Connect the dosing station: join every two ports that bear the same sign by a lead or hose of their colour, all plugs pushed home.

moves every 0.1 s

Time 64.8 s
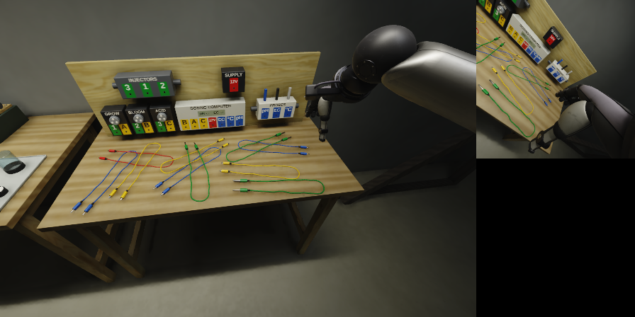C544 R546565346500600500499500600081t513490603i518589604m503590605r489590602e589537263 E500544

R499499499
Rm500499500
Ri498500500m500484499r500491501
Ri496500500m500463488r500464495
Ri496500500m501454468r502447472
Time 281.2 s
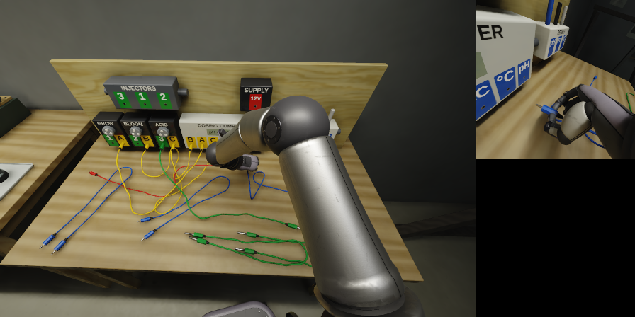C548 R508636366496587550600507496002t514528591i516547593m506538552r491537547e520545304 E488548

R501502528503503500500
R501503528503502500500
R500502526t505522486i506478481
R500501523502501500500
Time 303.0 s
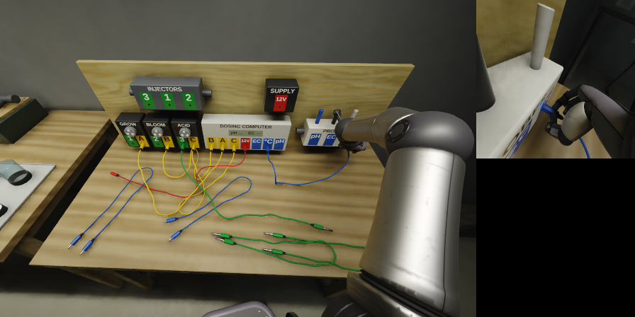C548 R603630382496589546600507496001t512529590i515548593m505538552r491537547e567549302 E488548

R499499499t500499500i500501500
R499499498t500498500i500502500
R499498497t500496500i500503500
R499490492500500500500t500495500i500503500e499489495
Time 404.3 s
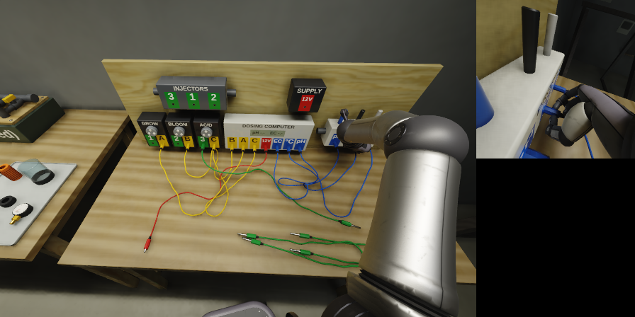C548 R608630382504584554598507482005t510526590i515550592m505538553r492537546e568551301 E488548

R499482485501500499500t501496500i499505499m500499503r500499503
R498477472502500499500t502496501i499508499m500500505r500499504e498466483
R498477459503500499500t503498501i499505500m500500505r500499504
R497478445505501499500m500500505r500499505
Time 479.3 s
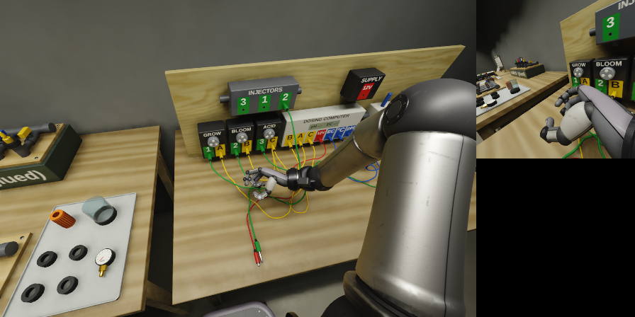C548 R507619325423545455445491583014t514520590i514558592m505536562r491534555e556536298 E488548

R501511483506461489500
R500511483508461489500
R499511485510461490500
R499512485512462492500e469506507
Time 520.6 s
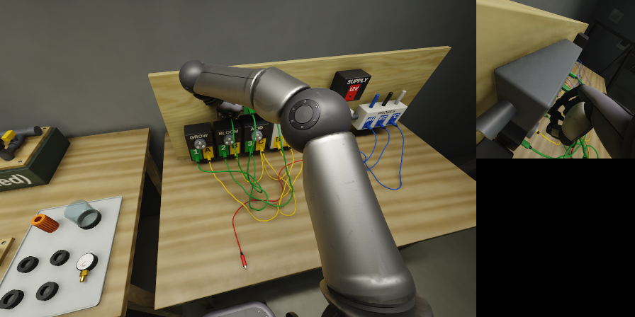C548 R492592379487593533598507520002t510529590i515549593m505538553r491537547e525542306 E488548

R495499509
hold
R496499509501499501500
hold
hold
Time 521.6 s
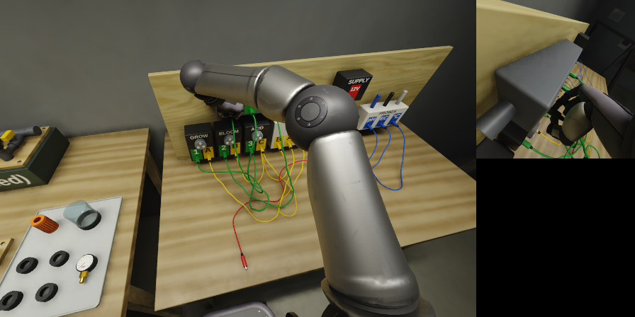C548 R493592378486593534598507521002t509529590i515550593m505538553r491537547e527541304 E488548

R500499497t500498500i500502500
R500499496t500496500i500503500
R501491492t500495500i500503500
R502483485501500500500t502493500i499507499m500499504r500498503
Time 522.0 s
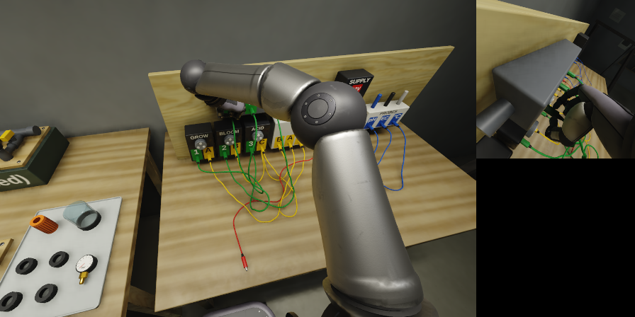C548 R494590376486593534598507521009t509524590i515554593m505538553r491537547e529539303 E488548

R505479473505500501500t503496501i499505499m500500505r500499504
R508483460510501502500t504498501m500500505r500499504
R512487445515501503500m500500505r500499505
R514491435517501503500t502500500m500499504
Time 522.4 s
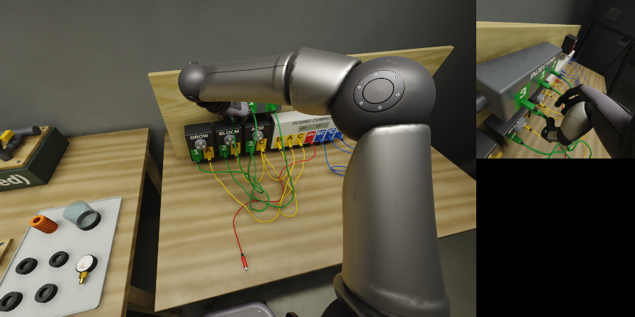C548 R496585365484589543598507521014t513521591i514558592m505538559r492535552e538530296 E488548

R513493436517501504500i500499500m500499503r500499503
R511495445515501503500m500499502
R507497465
R503499483504501501500r500500501
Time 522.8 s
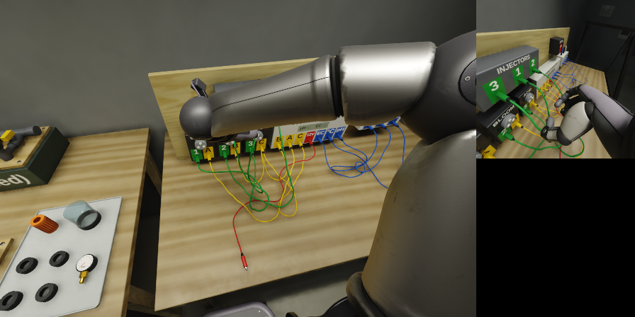C548 R500583347481579559597507521013t514521590i514557592m505536562r492534555e547521287 E488548

hold
hold
hold
hold
B499497500
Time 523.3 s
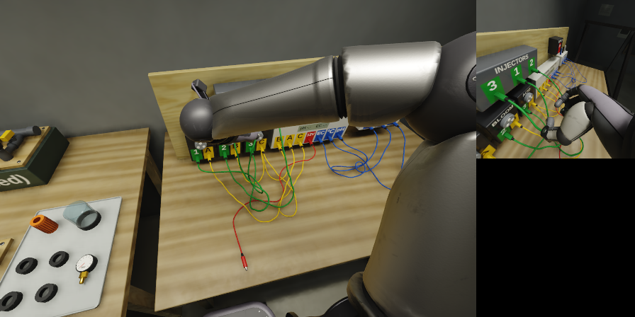C548 R500583346481579559598507521013t514521590i514557592m505536562r492534556e547521286 E488548

B494488500
B487476501
B481464501
B476454501
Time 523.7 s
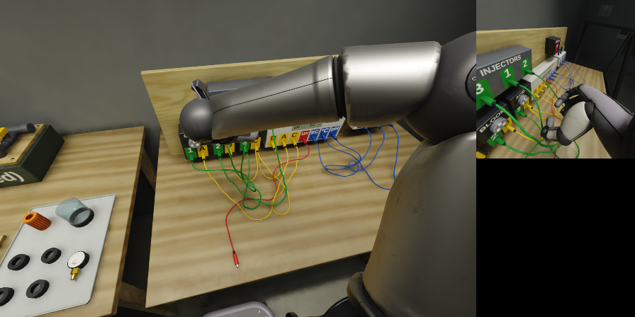C548 R501583346482579559598507521013t514521590i514557592m505536562r492534556e549521285 E488548

B473447501
B471443501
B471443501
B472447501
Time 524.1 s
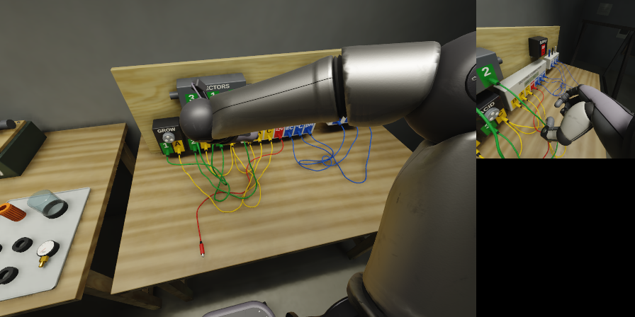C548 R500583346482579559598507521013t514521590i514557592m505536562r492534556e547521286 E488548

R499499499 B475453501
B480461501
B485472501
B492485501
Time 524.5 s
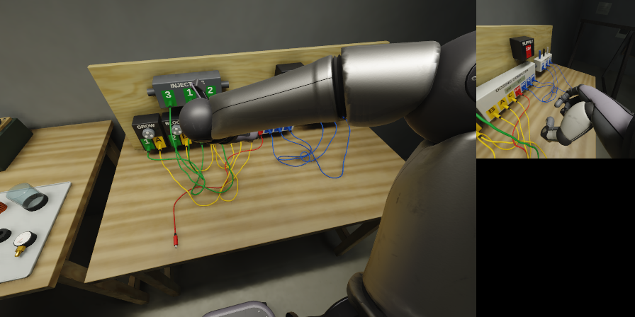C548 R500583346481579559597508521013t514521590i514557592m505536562r492534556e546521286 E488548

hold
hold
hold
hold
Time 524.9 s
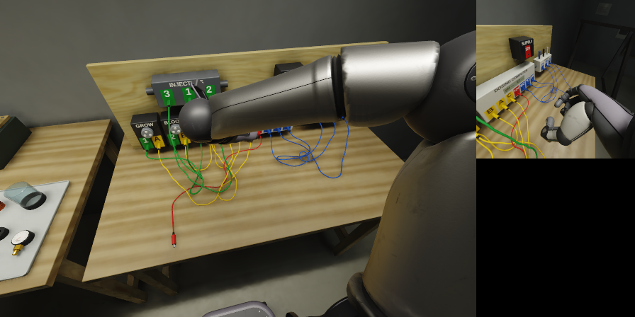C548 R500583346482579559598507521013t514521590i514557592m505536562r492534556e548521286 E488548

hold
hold
hold
hold
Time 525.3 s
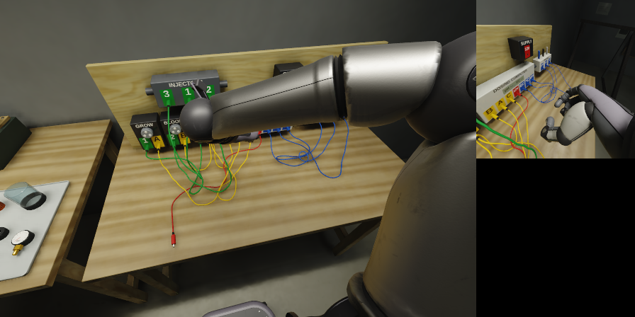C548 R500583346482579559598507521013t514521590i514557592m505536562r492534556e548521286 E488548

R492506502505493499500
R484512506510486499500
R475520509516478499500
R470525510519473500500
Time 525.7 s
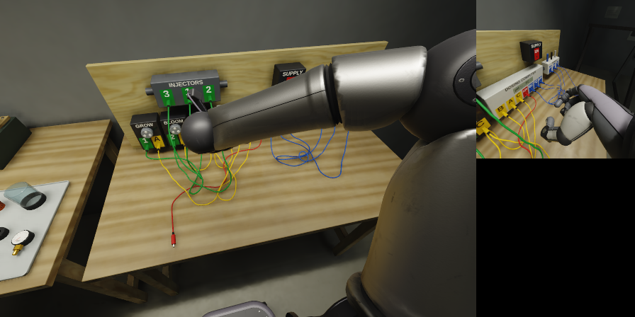C548 R496586348475573563594504534013t514521590i514557592m505536562r492534556e546521287 E488548

R467528507520469502500
R466529503520466504500
R467529498519465505500
R468529494517464506500
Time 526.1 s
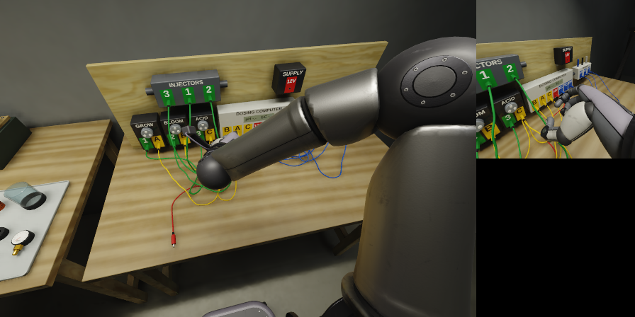C548 R485595350449557564575495565013t514521590i514557592m505536562r492534556e543525291 E488548

R469528489515463507500
R470527485513462508500
R471527482510462508500
R472526480508461507500
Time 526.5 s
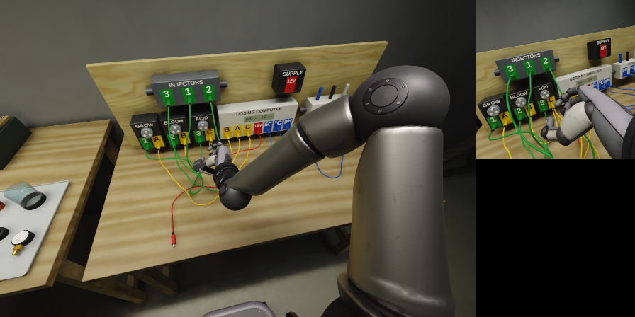C548 R473604346421543543542488590013t514521590i514557592m505536562r492534556e545534300 E488548

R474524479505461505500
R476522478504460503500
R477521478502460501500
R479520478502460499500
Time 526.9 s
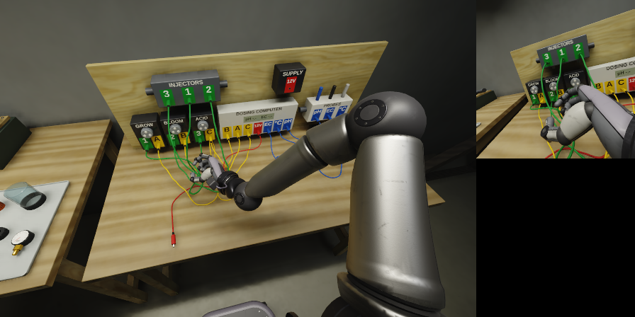C548 R464612337407537505499485599013t514521590i514557592m505536562r492534556e551545305 E488548

R480519480502460496500
R481517481502460494500
R482516484503461492500e491515508
R483516486504462490500e470503507
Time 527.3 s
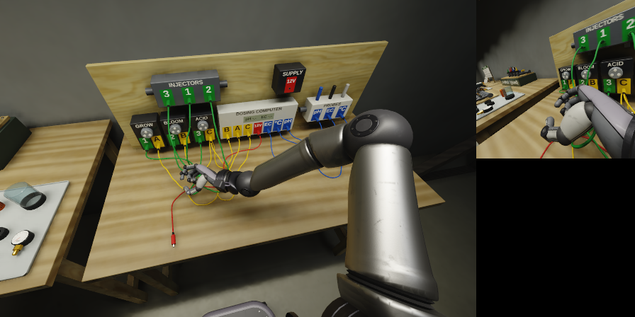C548 R458618329416541464454484587013t514521590i514557592m505536562r492534556e554553308 E488548

R483515486505462489500
R483514485505462488500
R484512485506462488500
R485511486508462489500
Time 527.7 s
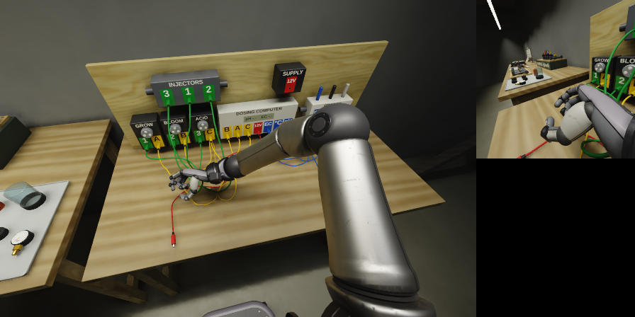C548 R453624323445553436420487558013t514521590i514557592m505536562r492534556e536551309 E488548

R485511487510462489500
R485510487511463490500
R486510488513464491500
R487510488514464493500e459520493
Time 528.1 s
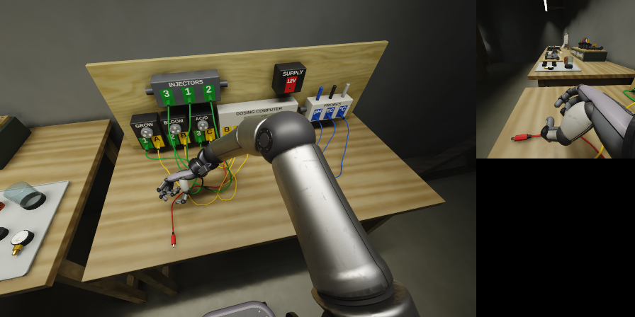C548 R450628319483566427402494517013t514521590i514557592m505536562r492534556e517554307 E488548

R488512488515464495500e462522491
R490516486514467496500
R494523485511475497500
R498527484507484499500
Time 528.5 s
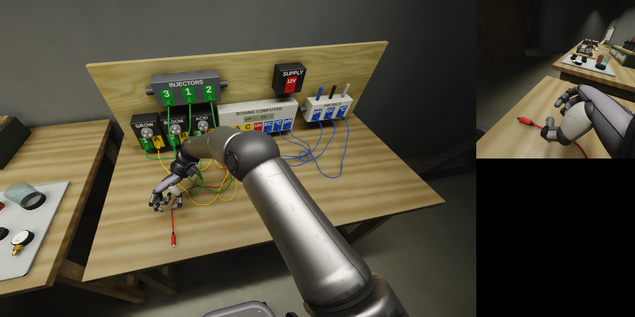C548 R448634315513577438402499478013t514521590i514557592m505536562r492534556e505561304 E488548

R500521488503492500500
R501511493
hold
hold
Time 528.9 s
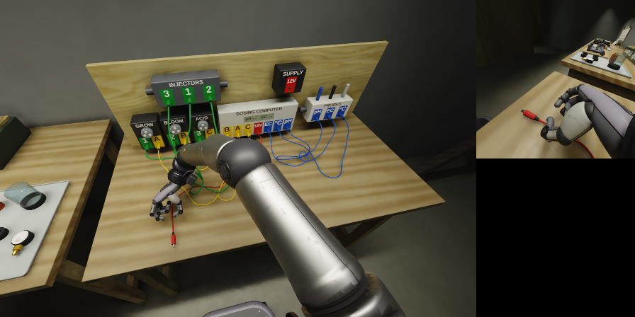C548 R448639313518579441404500471013t514521590i514557592m505536562r492534556e503564303 E488548

hold
hold
R502506489
R504513478500501500500
R505518471
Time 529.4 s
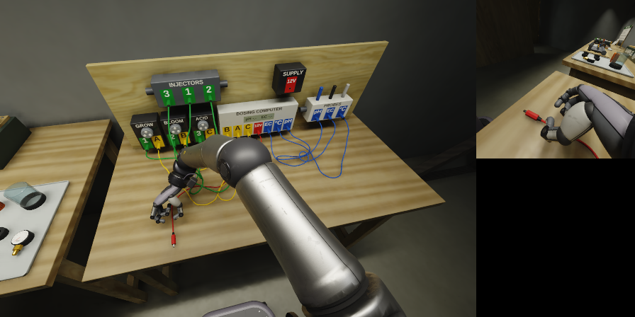C548 R448641310518579441404500472013t514521590i514557592m505536562r492534556e503563303 E488548

R505519473e505495501
R504519480
R503519487
R502517493
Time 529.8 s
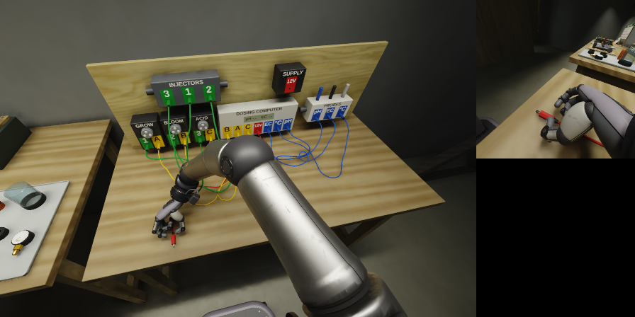C548 R450648302517579441404500472013t514521590i514557592m505536562r492534556e504563303 E488548

R501514496
R500509498
hold
hold
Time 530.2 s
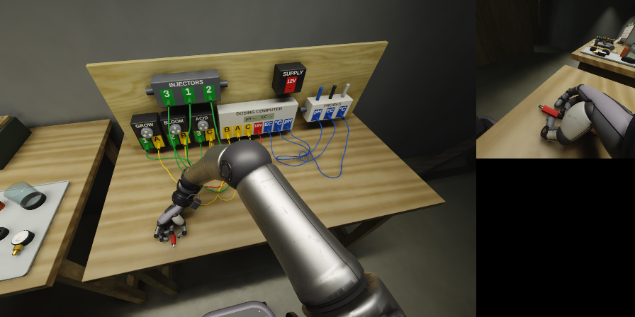C548 R450652302517579441404500472013t514521590i514557592m505536562r492534556e503565304 E488548

Rt501504500i501495500
Rt501505500
Ri501494500
Ri500494500
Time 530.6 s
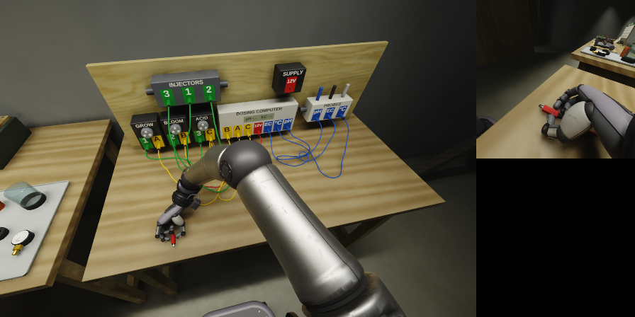C548 R450652302517579441404500472006t515526591i515552592m505536562r492534556e503565304 E488548

Ri501494500
Rt500502500i501494500
Rt500500499i501498498
Rt500504498i501494497m500500499r500500499
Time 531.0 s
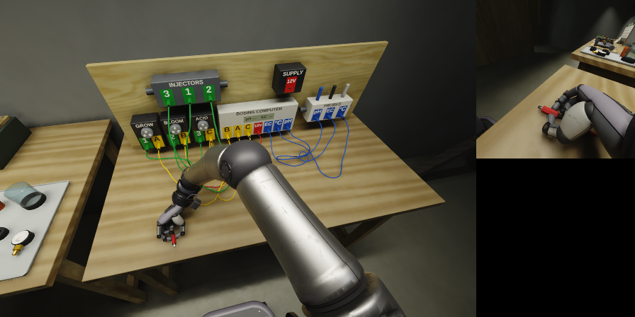C548 R450652302517579441404500472003t515526591i516547593m505536562r492534556e503565304 E488548

Rt500508496i501491495m500500497r500500497
R500500499t501510496i501491495
Ri502491495m500500497
Rm500500497r500500498
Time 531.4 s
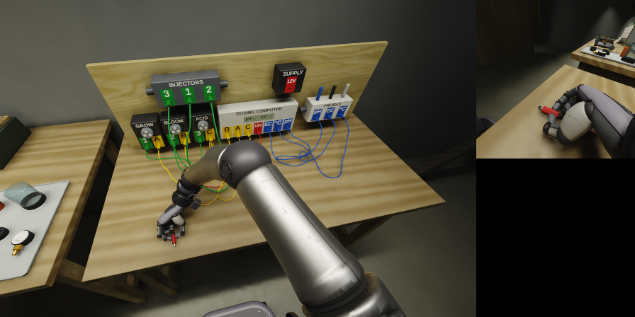C548 R450652302517579441404500472002t514527590i516546592m505536559r492534553e503565304 E488548

Rt501508497i501492496r500500498
R500498500t501507497i500493496m500500497r500500498
R500496500r500500498
R500494500m500500498r500500498
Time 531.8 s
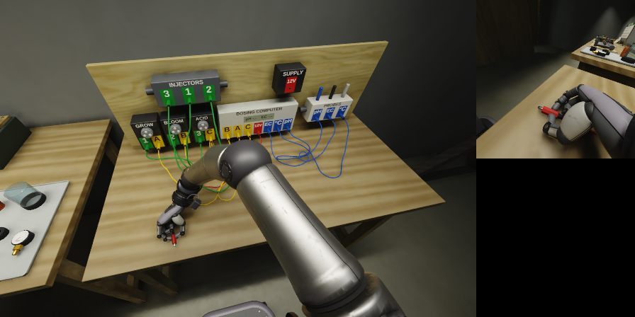C548 R450651302517579441404500472002t514527590i516546592m505536556r492534550e503565304 E488548

R500493499m500500498r500501498
R500494499
hold
Rm500501499r500501498
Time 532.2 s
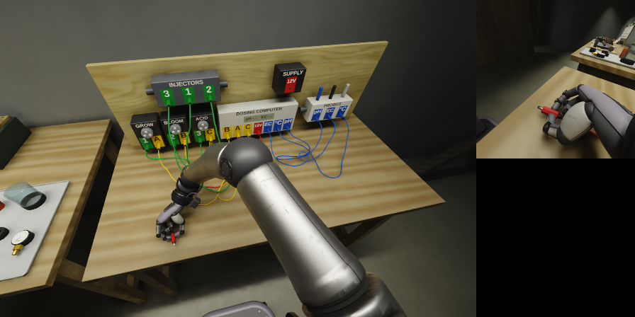C548 R450650302517579441404500472002t514527590i517546592m505536554r492535548e503564303 E488548

hold
hold
R501489499t501511495i501489494
R504480500t502515492i502485490r500500501
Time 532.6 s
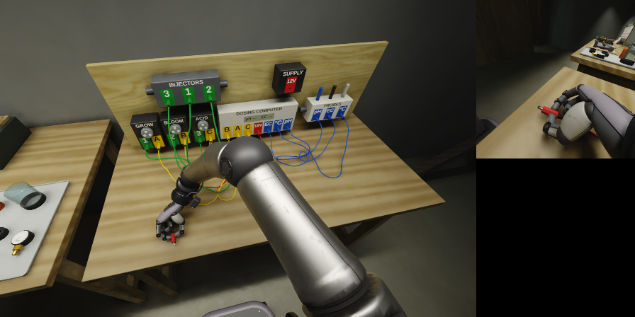C548 R450648302517579441404500472002t514527591i517546592m505537553r492536547e503563303 E488548

R517478504t502516492
R531485508e521480505
R544493512t501513494i502488492r500501499e527486509
R551497514
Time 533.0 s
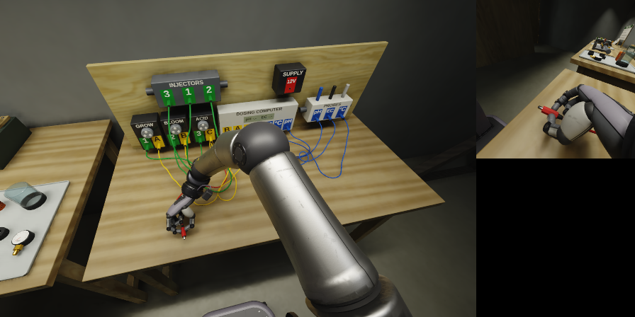C548 R461644305517579441404500472002t514527591i516546592m505537553r492536547e509556304 E488548

R553500514e522489505
R554500514e519489503
R554500514500500499500e513492502
R554500515e516494503
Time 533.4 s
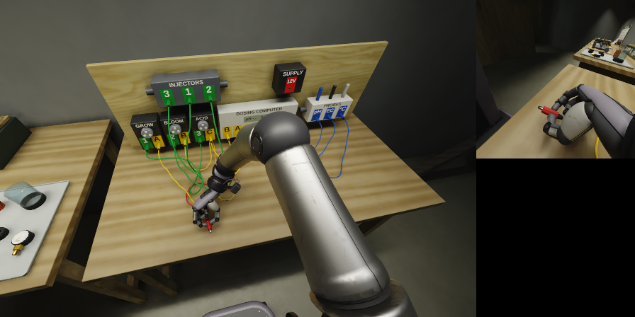C548 R479644310517579441404500473002t514527591i516546592m505537553r492537547e516553306 E488548

R554500514e517496504
R554501514e515499504
R554500514e515500504
R554500514e515503505
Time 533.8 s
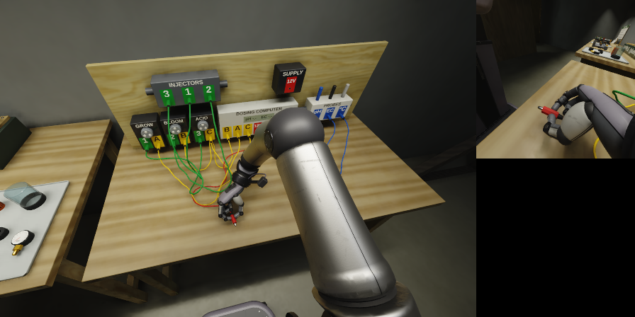C548 R497644315517579441404500473002t514527591i516546592m505537553r492537547e521552307 E488548

R553500514e513505505
R553499514e515506505
R551492514498500499500
R548483513496500499500e514502503
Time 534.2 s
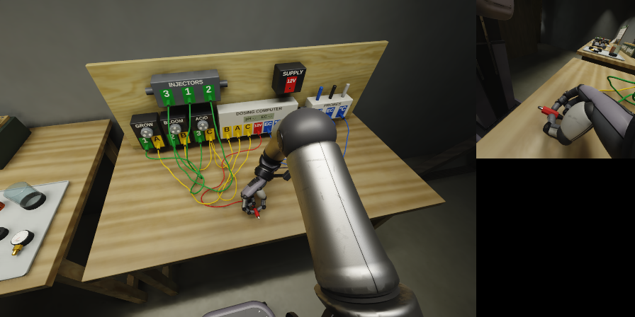C548 R515643320517578440404500473002t514527591i516546592m505537553r492537547e527553309 E488548

R536468510493500498500e505495499
R522456506490500497500
R508450503489500496500t502515492i503486490
R502453501489499496500t502517491i503484488
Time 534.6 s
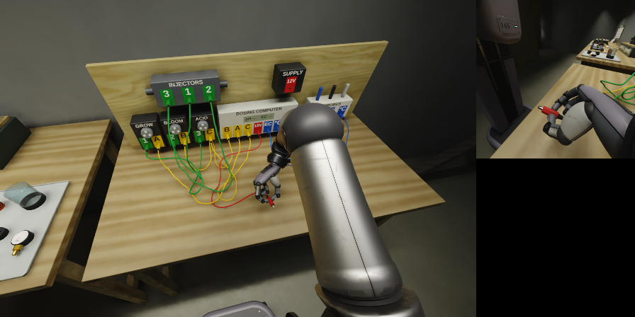C548 R523629322519571432404500473002t514527591i516546592m505537553r492537547e528550308 E488548

R500467500t503519489i504482486
Rt503521487i504480484
Rt502517491i503484488m500501499
R499498499t502513494i503487492
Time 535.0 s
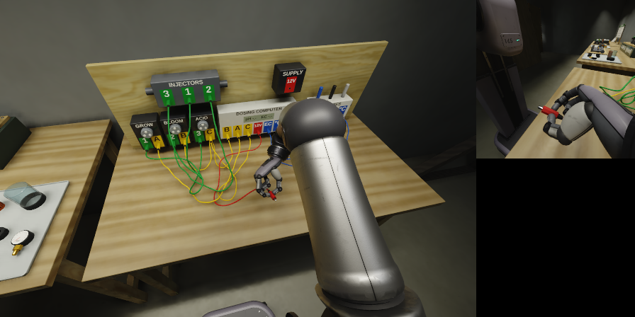C548 R523623322521567429404500472002t514527591i516546593m505538553r492537547e527548307 E488548

R499499499t501512494i502488492
Rt502512494
hold
hold
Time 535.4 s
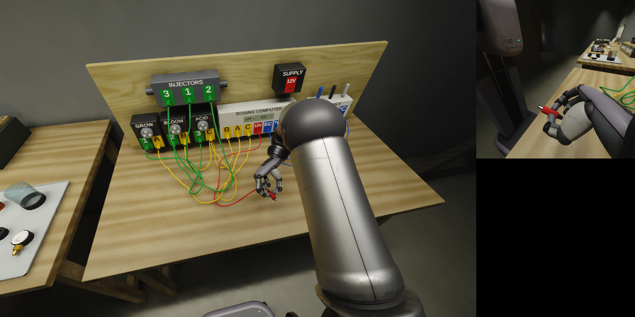C548 R523623322521567429404500472003t514527591i516546593m505538552r492537547e527548307 E488548

R499500499
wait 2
B503498500
R499499499 B513490500
B525480500
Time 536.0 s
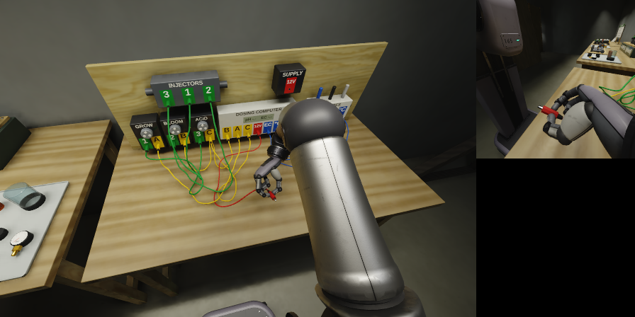C548 R523622323521567429404501472003t514527591i516546593m505538552r492537547e528548308 E488548

B536470500
R502502504 B542466500
B542466500
B536471500
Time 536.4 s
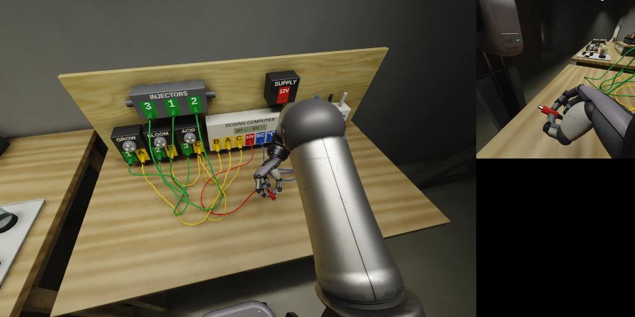C548 R523623322521567429404500472003t514527591i516546593m505538552r492537547e527548306 E488548

B526479500
B513490500
hold
hold
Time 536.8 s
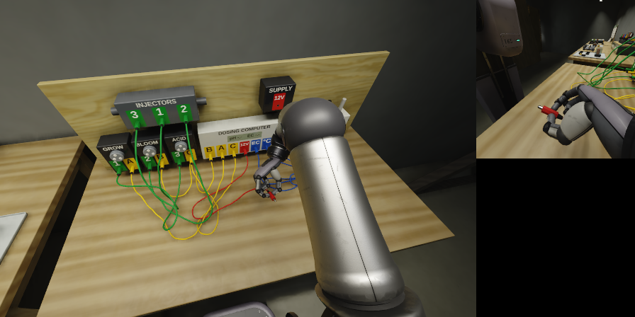C548 R522623321521567429404500472003t514527591i516546593m505538552r492537547e526547306 E488548

hold
hold
hold
hold
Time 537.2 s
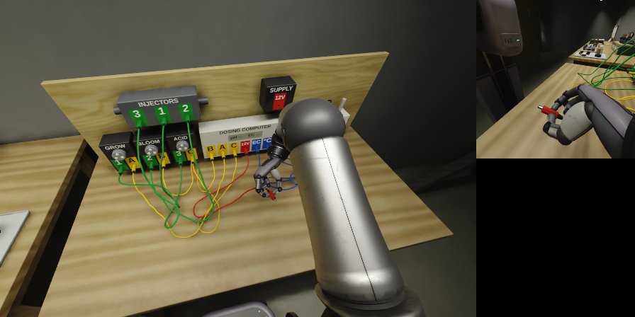C548 R523623322521567429404500472003t514527591i516546593m505538552r492537547e527548307 E488548

hold
R499498506498508501500
R500497514497517503500
R501496521495526504500
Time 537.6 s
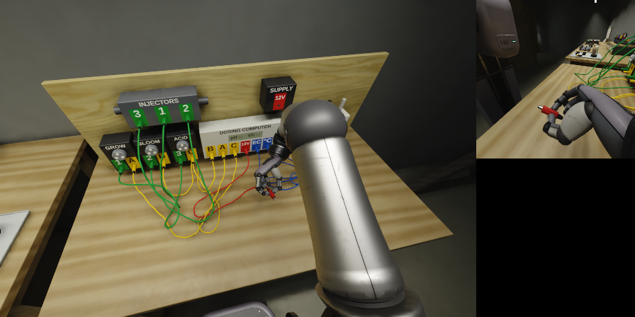C548 R523622323517566427403499476003t514527591i516546593m505538552r492537547e529549308 E488548

R501495524495530506500
R500495525495532506500
R500495525495533507500
R501495524496533507500
